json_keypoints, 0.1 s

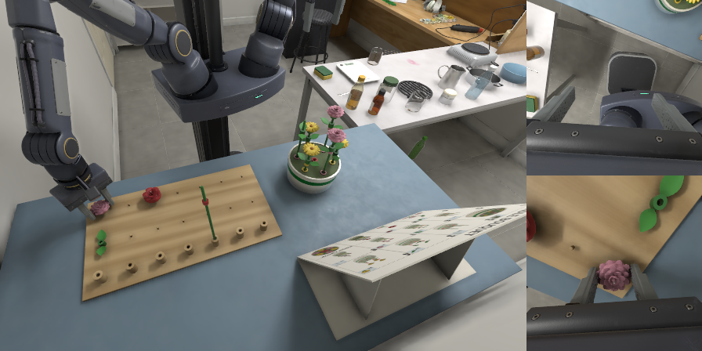R 325 -562 29, -1 0 -100, 34 -94 0, 45. L 297 191 351, 0 0 -100, 0 -100 0, 110. Camera 863 -456 632, -49 41 -76, 59 81 6
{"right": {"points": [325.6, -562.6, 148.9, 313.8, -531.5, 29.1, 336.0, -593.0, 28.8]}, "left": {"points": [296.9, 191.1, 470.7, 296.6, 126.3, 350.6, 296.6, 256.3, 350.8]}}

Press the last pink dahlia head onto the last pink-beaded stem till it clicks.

{"right": {"points": [328.4, -555.7, 176.8, 318.4, -529.2, 56.9, 337.3, -581.6, 56.7]}, "left": {"points": [296.6, 191.5, 470.8, 296.5, 126.6, 350.7, 296.5, 256.6, 350.8]}}
